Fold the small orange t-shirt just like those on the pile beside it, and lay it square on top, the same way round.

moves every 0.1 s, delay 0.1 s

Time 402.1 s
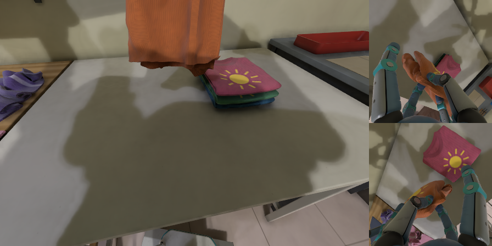C546 R517489335495595530496530405003t500500622i576500622m500517621r425500622e583457289 L486489340511595528484473595004t500499621i575500622m500482620r425500622e410451309 E509546

R512495514504497500500 L512495510505498499500
R513496514504497500500 L513496511505497500500
R513497514505497500500 L513497512505497500500
R514497515505497500500 L514497512505497500500
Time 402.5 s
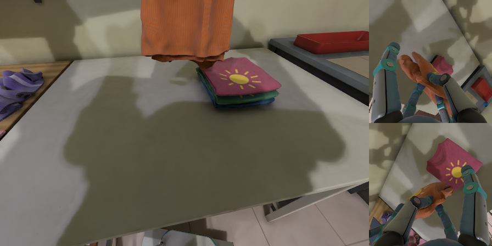C546 R522488342494593535500535406003t500500622i576500622m500517621r425500622e586457288 L491488345511593535480468593003t500499621i575500622m500482620r425500622e416450311 E509546

R514497515505497500500 L514497512505497500500
R514498516505497500500 L514497512505497500500m500526484
R515498516505497500500t500521483 L515498513505497500500
R515498516505496500500 L516498513506496500500
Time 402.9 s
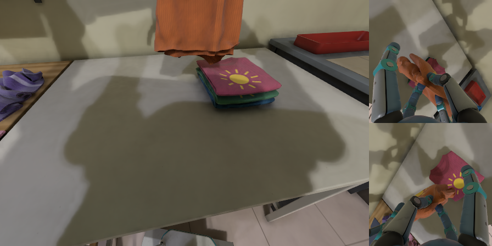C546 R529487349492591542504542409003t500500622i576500622m500517621r425500622e591457287 L498488351509590542476461589003t500499621i575500622m500482620r425500622e423450312 E509546

R515497516505496500500 L516498513506496500500
R514498516505497500500 L515498513505497500500
R514498516505497500500 L514498513505497500500
R514498517505497500500m500472481 L514498513506497500500
